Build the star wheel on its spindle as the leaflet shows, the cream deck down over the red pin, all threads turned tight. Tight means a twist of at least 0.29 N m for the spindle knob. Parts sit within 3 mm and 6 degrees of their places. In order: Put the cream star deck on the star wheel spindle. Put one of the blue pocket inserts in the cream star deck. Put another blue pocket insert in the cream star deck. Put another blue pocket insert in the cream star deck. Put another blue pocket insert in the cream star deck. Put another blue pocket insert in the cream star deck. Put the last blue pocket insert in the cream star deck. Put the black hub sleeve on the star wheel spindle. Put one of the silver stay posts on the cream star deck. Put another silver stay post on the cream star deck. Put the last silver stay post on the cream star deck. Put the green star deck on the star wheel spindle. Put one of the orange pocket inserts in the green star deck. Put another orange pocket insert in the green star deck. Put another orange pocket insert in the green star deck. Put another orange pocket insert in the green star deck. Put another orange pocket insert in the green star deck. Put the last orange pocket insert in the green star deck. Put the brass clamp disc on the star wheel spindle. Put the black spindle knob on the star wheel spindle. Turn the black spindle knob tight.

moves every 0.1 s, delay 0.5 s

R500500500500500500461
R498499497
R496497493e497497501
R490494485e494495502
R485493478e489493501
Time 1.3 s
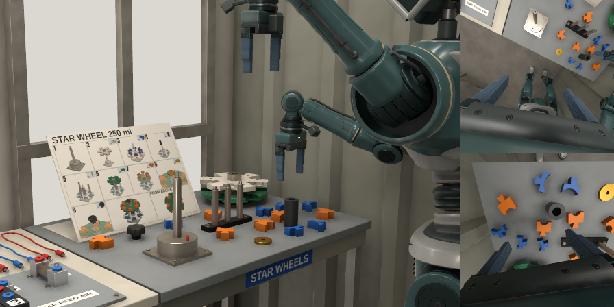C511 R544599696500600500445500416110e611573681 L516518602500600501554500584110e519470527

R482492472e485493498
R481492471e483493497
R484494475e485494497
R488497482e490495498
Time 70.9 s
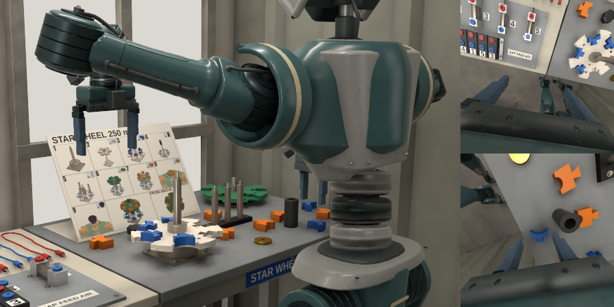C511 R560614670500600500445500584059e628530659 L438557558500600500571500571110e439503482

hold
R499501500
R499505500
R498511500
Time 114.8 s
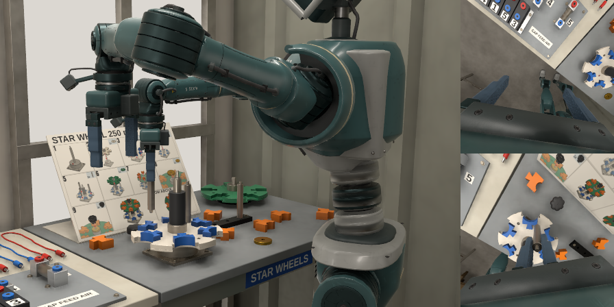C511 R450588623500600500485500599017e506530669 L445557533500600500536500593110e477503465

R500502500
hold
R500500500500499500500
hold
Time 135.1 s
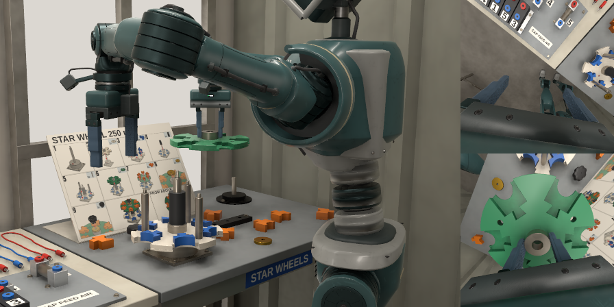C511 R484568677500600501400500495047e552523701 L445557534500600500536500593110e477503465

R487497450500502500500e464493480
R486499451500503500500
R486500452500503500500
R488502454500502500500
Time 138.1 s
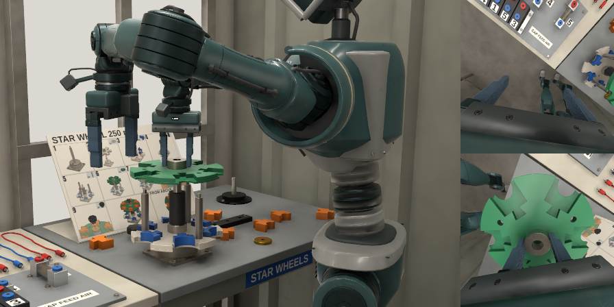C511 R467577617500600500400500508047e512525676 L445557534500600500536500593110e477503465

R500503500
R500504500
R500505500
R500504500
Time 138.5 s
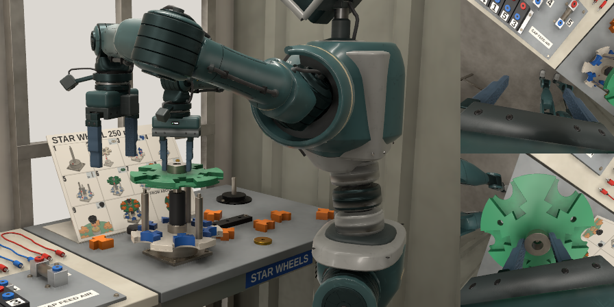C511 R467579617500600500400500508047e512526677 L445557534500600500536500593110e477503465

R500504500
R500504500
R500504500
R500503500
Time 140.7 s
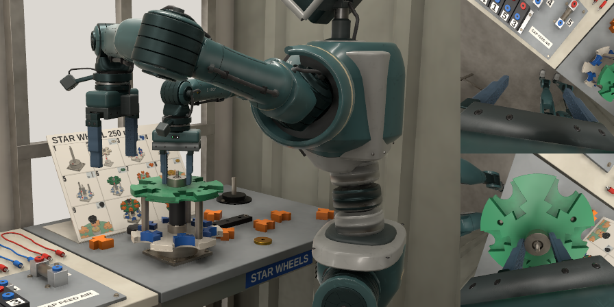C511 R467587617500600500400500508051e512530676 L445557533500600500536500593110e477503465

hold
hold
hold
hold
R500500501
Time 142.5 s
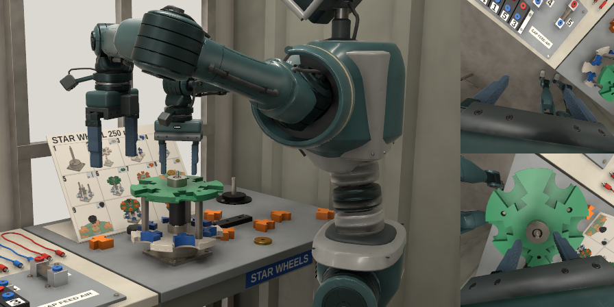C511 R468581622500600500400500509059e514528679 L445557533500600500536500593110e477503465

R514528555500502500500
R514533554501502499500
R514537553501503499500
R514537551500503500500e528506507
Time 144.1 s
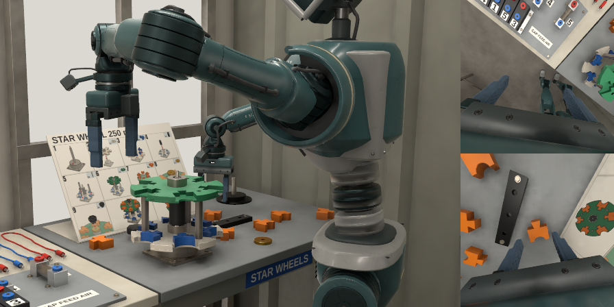C511 R488618695500600500402500520059e558538701 L445557533500600500536500593110e477503465

R498511500
R499518499
R499521500
R499519500
R499513500
R500506500500500500500
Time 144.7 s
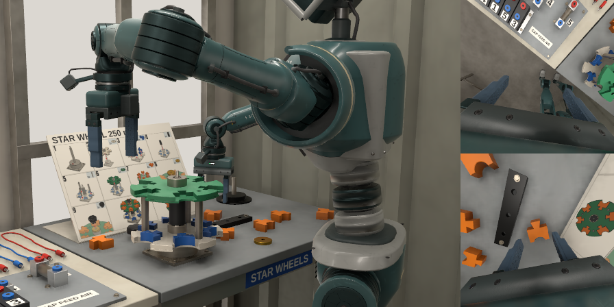C511 R488620695499600500402499521059e557539701 L445557533500600500536500593110e477503465

hold
R500500500
R500499500500500500477
hold
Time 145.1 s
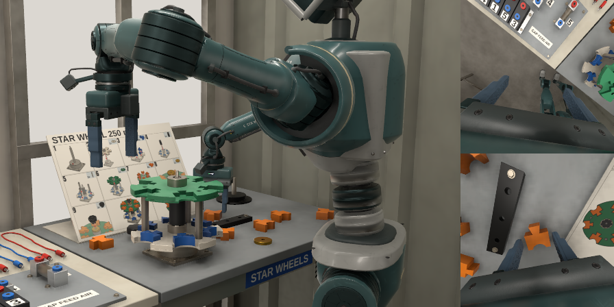C511 R487627695500600500402500521059e556541700 L445557533500600500536500593110e477503465

hold
hold
hold
hold
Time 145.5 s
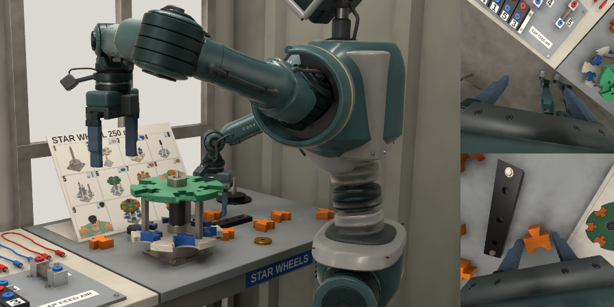C511 R487628695500600500402500520059e555542700 L445557533500600500536500593110e477503465

R499494499500499500500
R497486496500498500500
R493474489500494500500
R489463481500489500500
R485455472500483500500
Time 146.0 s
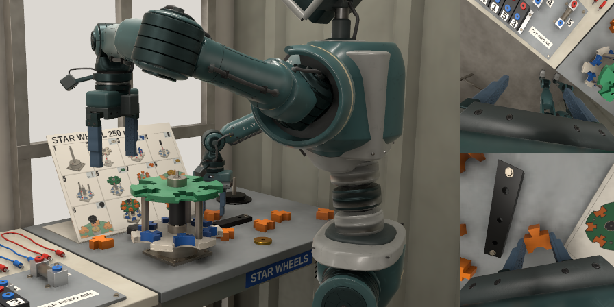C511 R487628695500600500402500520047e555542700 L445557533500600500536500593110e477503465

R480451465500478500500e483482499
R478450461500476499500
R477451460500476499500
R477452459500475500500
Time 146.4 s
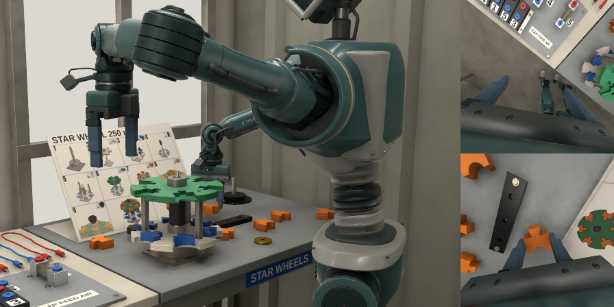C511 R485618691500600500401500512047e555539701 L445557534500600500536500593110e477503465

R477453458500475500500
R476457456500474500500
R474464454500472500500
R471476450500470500500
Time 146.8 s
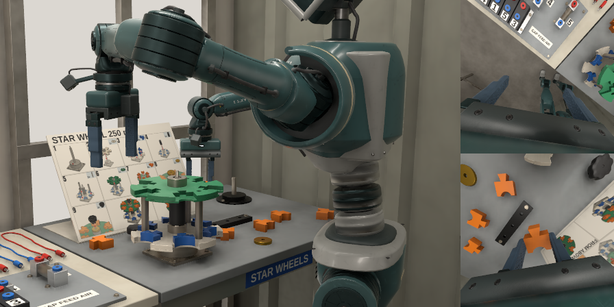C511 R476598676500600500402500479047e546532699 L445557533500600500536500593110e477503465

R469488446500468500500
R468498443500466500500
R469505444500466500500
R474510452500471500500
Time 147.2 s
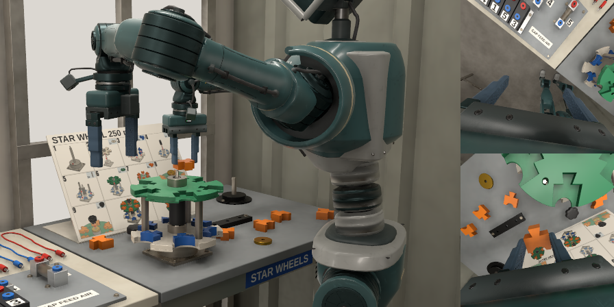C511 R467582660500600500414500448047e536527695 L445557533500600500536500593110e477503465

R479513463499477500500
R487513477499486501500
R493511489500493501500
hold
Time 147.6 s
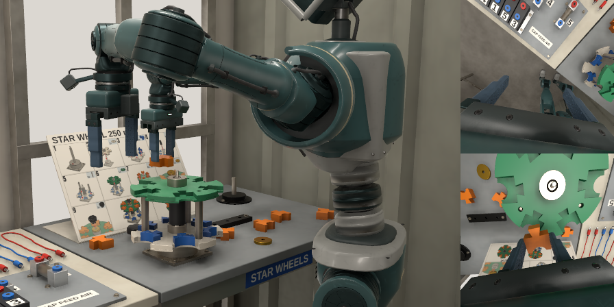C511 R453578634500600500453501412047e513525678 L445557533500600500536500593110e477503465

hold
hold
R500500500501500500500
R500500500506500498500
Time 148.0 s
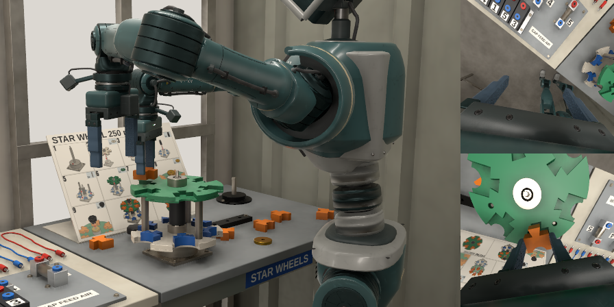C511 R447583623500600500474500403047e506528669 L445557533500600500536500593110e477503465

R501501500510500497500
R500502499508500498500
R500504500
R500503499499500500500
R500502499497500501500
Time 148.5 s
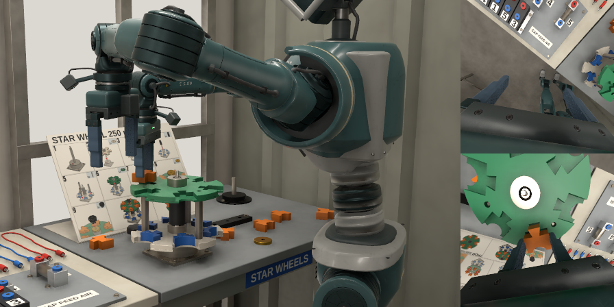C511 R447583623500600501475501403047e505527667 L445557534500600500536500593110e477503465

R500502499494500502500
R501503501492500502500
R501505501493500501500
R500506501
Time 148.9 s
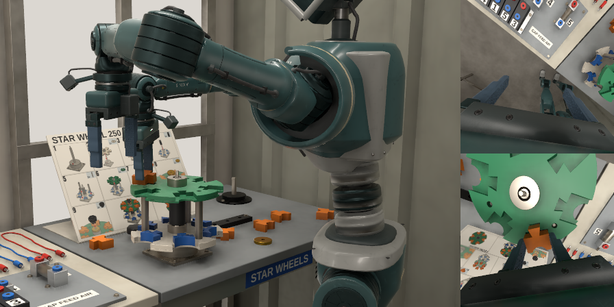C511 R447584623503599510475511404047e503527665 L445557533500600500536500593110e477503465

R500506500
hold
R500501500500500500512
hold
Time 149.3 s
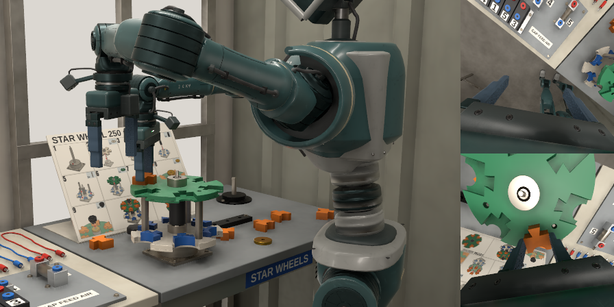C511 R447585623501600503475503403047e505528668 L445557533500600500536500593110e477503465

hold
hold
hold
hold
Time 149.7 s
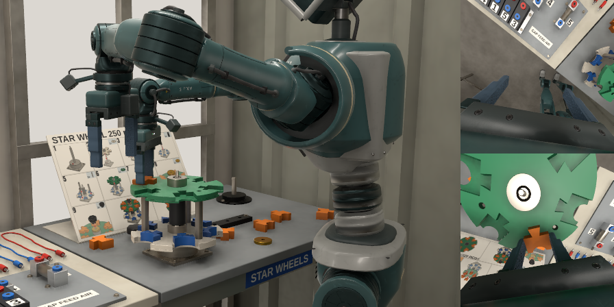C511 R447587623500600500475500403047e506530669 L445557533500600500536500593110e477503465

R501494501
R504488503500501500500
R513481509500504501500
R525479515500507500500
R539481525500510500500e530489536
R550488531500513500500e540492541
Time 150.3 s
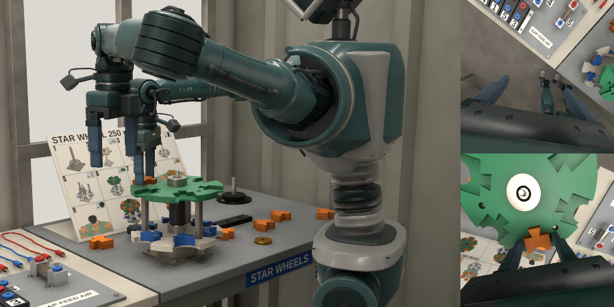C511 R447587623500600500475500403059e506530669 L445557533500600500536500593110e477503465

R557495536500514500500e549497543
R559502536500515499500e553501539
R558509536500514499500e558503535
R557515535500513499500
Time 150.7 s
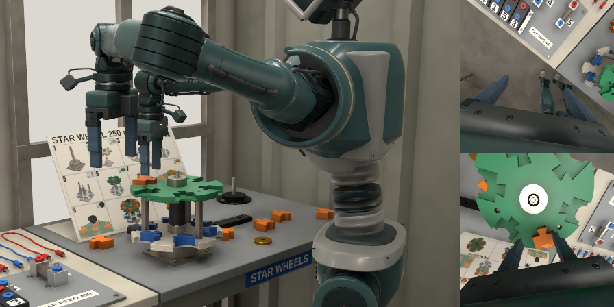C511 R454579627500600500468500405059e513526678 L445557533500600500536500593110e477503465

R554524534500510499500
R551533532500507499500
R549540530499504499500
R547543528
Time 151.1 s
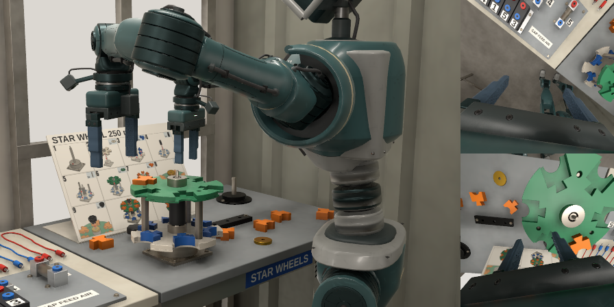C511 R477578642499600500450500414059e535525695 L445557534500600500536500593110e477503465

R544545527
R542545526
R537543523
R529538518
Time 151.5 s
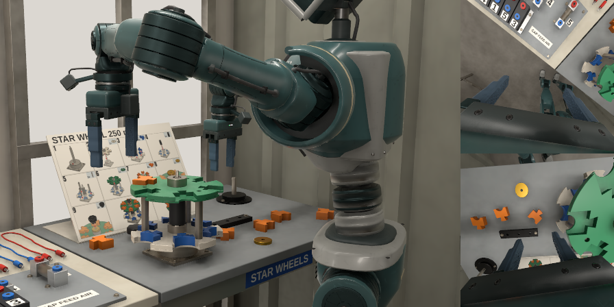C511 R499589656500600500439500421059e561530703 L445557534500600500536500593110e477503465

R517528511
R508517505
R503508502
hold
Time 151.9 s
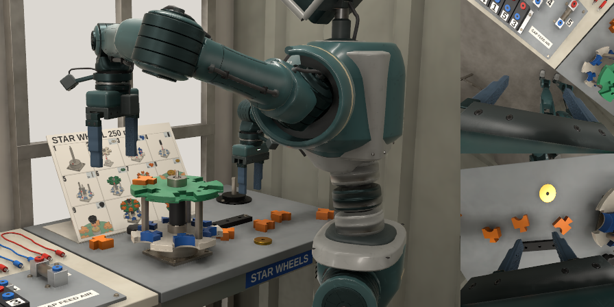C511 R516605666500600500438500421059e578532703 L445557533500600500536500593110e477503465

hold
hold
hold
hold
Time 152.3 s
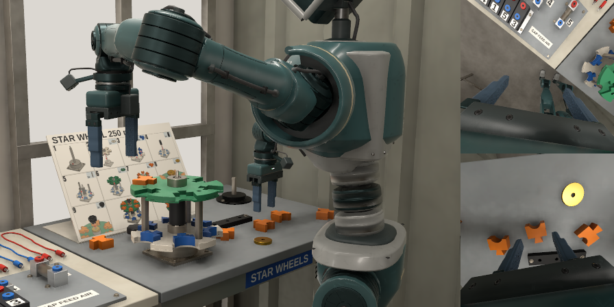C511 R524618671500600500439500421059e585532702 L445557533500600500536500593110e477503465

R499499500
hold
R499500500
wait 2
R500505499
R500511499
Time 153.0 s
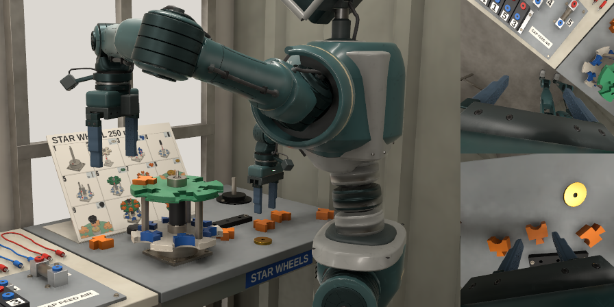C511 R524618671500600500439500421059e585532702 L445557533500600500536500593110e477503465

R500519500
R500522500
R500519500
R500513499
R500506500
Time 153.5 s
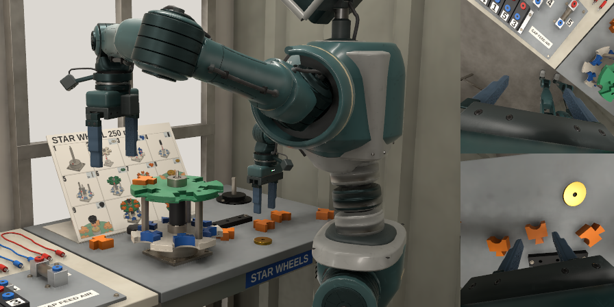C511 R524619671500600500438500421059e585532702 L445557533500600500536500593110e477503465

hold
hold
R500500500500501500477
hold
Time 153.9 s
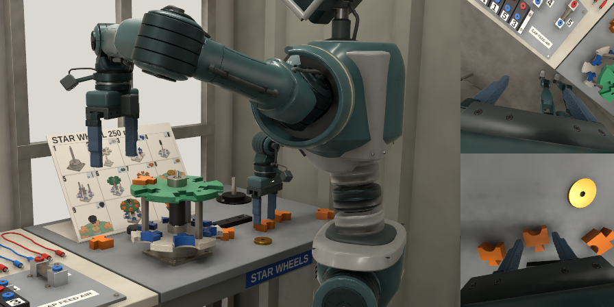C511 R524627671500600500439500421059e581536702 L445557534500600500536500593110e477503465

R500500500500500500500
hold
hold
hold
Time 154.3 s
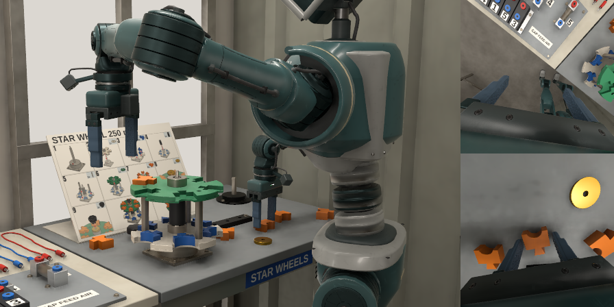C511 R524628671500600500438500421053e581536702 L445557533500600500536500593110e477503465

R499494499
R497486497500502500500
R492474492500506500500e498493501
R486464487500510500500e492491502
R478456480500514500500
R473452474500518500500
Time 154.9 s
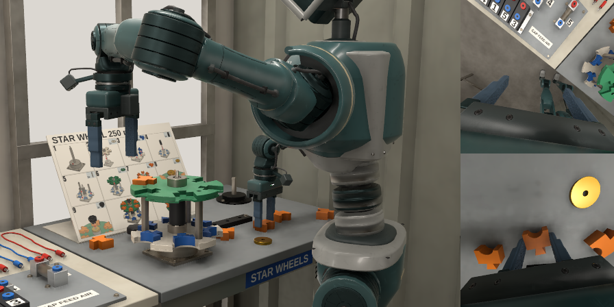C511 R524628671500600500438500421047e581536702 L445557533500600500536500593110e477503465

R470449471500521500500
R468449470500521500500
R468450469500521500500
R468452469500522500500
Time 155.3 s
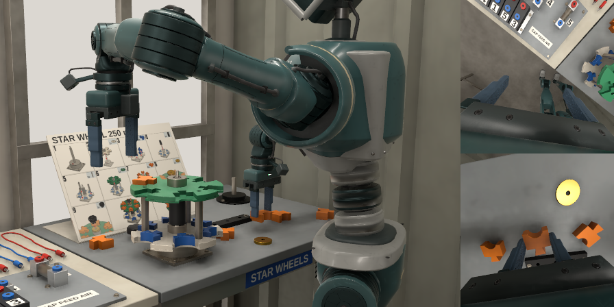C511 R520616667500600500430500428047e578533703 L445557533500600500536500593110e477503465

R466455468500523500500
R464459466500525500500e443482485
R461465463499527500500
R458472460499529500500
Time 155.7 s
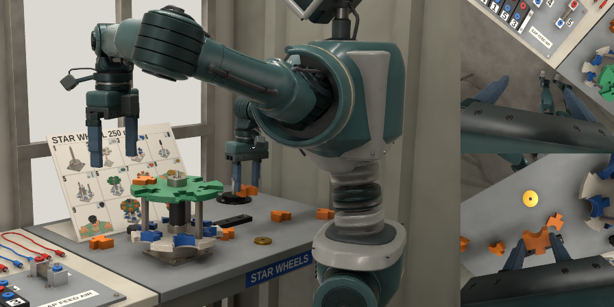C511 R507595655500600500413500451047e561531703 L445557533500600500536500593110e477503465

R455479457500530500500
R454485456500531501500
R453493455500532501500
R453501456500531501500
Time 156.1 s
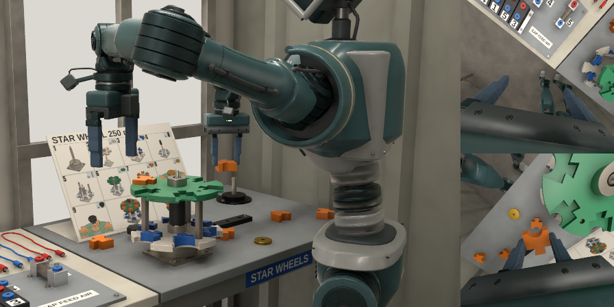C511 R493577641500600501401500484047e538524696 L445557534500600500536500593110e477503465

R455512458500530501500
R460521463500527501500
R470528472500521501500
R479531481500514501500
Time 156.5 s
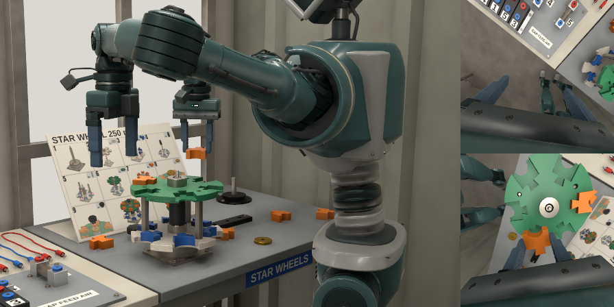C511 R474568623501600500404500527047e515521680 L445557533500600500536500593110e477503465

R489526490499507501500
R495517497499503501500
R498508500
hold
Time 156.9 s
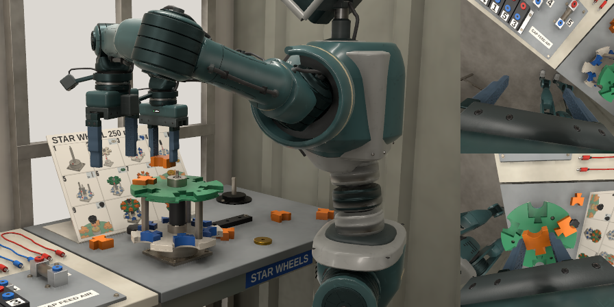C511 R457574606501600501422500563047e502523662 L445557533500600500536500593110e477503465

hold
hold
hold
hold
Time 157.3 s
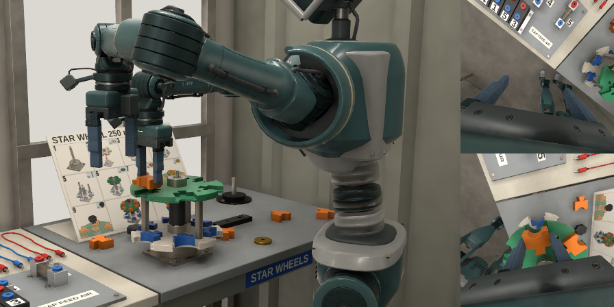C511 R452583602500600500429500570047e501527659 L445557534500600500536500593110e477503465

R501500501
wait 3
R500500500502500502500
R499500499506500506500
R499500499507500507500
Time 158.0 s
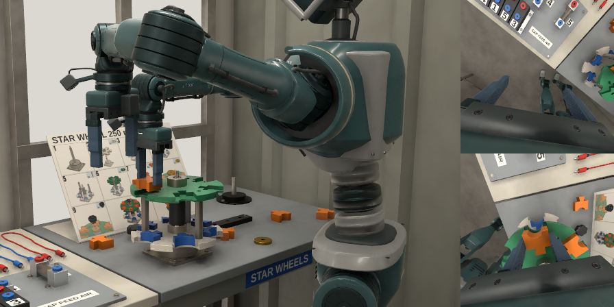C511 R453583602500600500429500570047e501527660 L445557533500600500536500593110e477503465

R499502499
R500503499
R500503499
R500502499498500498500
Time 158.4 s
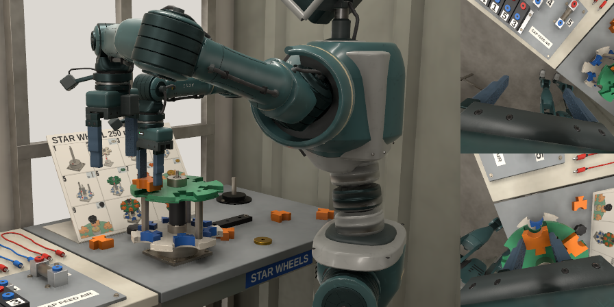C511 R452583603496600504429495570047e500527659 L445557534500600500536500593110e477503465

R500503500495500495500
R500504501493500494500
R500505501496500496500
R500506500
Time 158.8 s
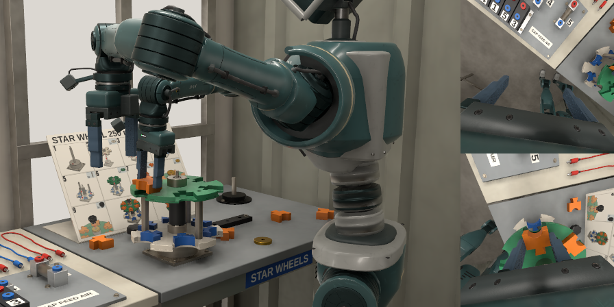C511 R452584602493600507429490570047e500526658 L445557534500600500536500593110e477503465

R500505500
hold
R500500500500500500512
hold
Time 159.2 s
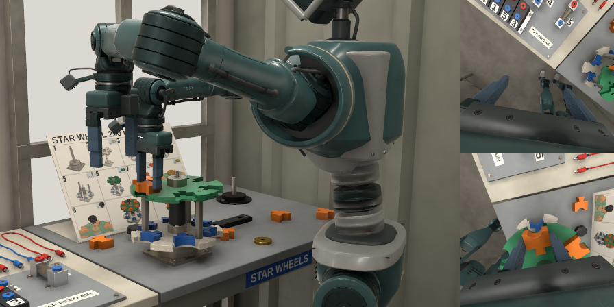C511 R452586602500600500429500570047e501529659 L445557534500600500536500593110e477503465

R500500500
hold
hold
hold
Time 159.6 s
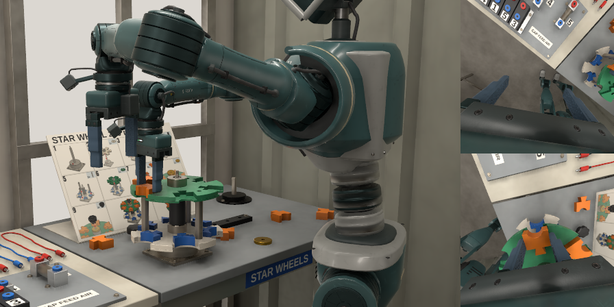C511 R452587602500600500429500570052e501529659 L445557533500600500536500593110e477503465

R500495501500501500500
R502489502500503500500
R506481507500509499500
R512477513501517498500
R519477522502528497500
R525480528502536496500e516487526
R529483531502541495500e519488528
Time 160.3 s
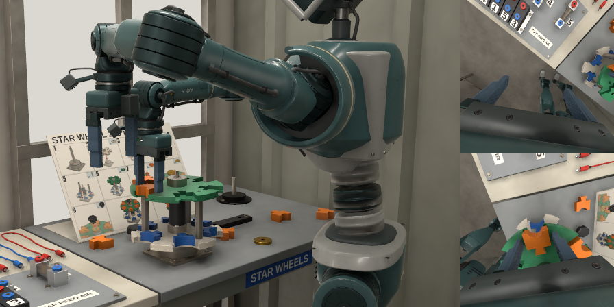C511 R452586603500600500430500571059e501528659 L445557533500600500536500593110e477503465

R530485532501544494500e522491529
R530490532500545494500
R530494532499545494500
R531502532498545494500
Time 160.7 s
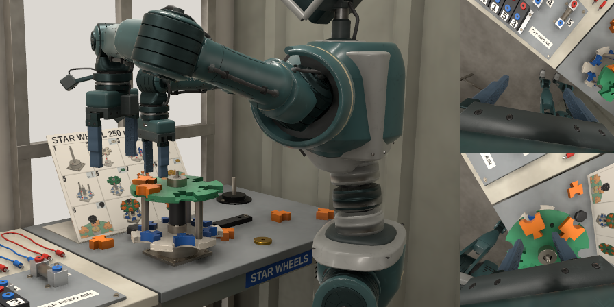C511 R458577609503600502454500589059e505523667 L445557533500600500536500593110e477503465

R530508531498545494500
R529513531497544495500
R528517530496544495500
R528522530496544496500
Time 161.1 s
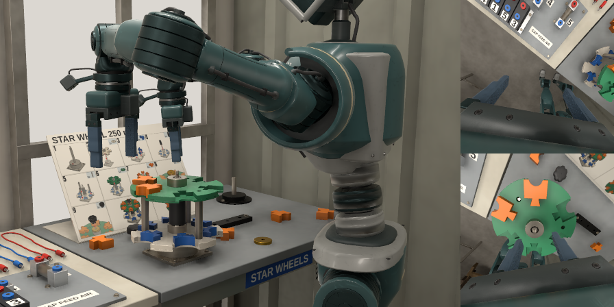C511 R471571622511599498515500599059e516521681 L445557533500600500536500593110e477503465

R526526528496542497500e554508522
R522535525496536498500
R517543520496529499500
R512553515497522499500
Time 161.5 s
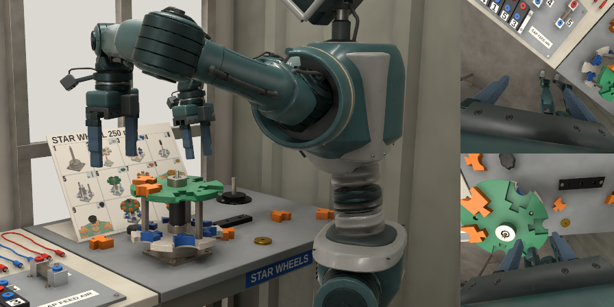C511 R483575635513598486571501570059e534525694 L445557533500600500536500593110e477503465

R509557511498516500500
R506554508499511500500
R504546506499507500500
R502532503500504500500
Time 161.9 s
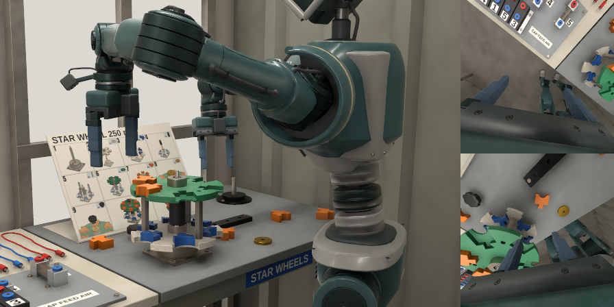C511 R493588647505597474598500521059e554530702 L445557533500600500536500593110e477503465

R501519501500502500500
R501508500
hold
hold
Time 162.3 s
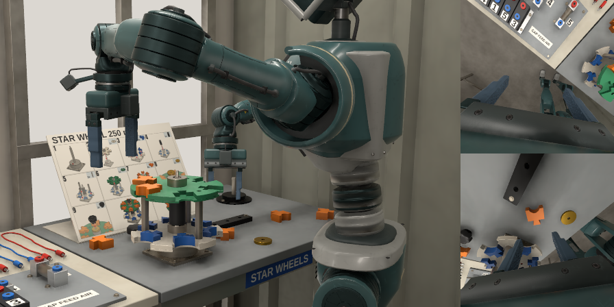C511 R497610651500596471600500499059e559538702 L445557533500600500536500593110e477503465

R500500500
R499501500
R499505501
R500511502500501500500
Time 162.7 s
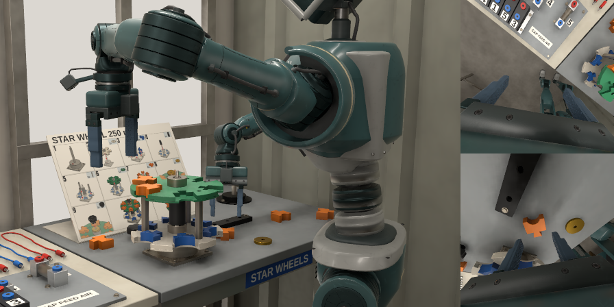C511 R497617652499596471600500496059e559539701 L445557533500600500536500593110e477503465

R500518502
R499522501
R499519501
R500513501e497502499
R500506500
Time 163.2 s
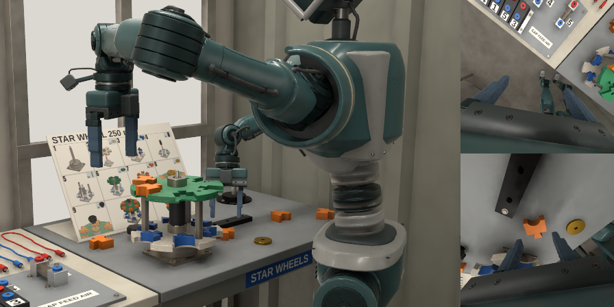C511 R497620652499596471600500496059e559540701 L445557533500600500536500593110e477503465

hold
hold
R500500500500500500477
hold
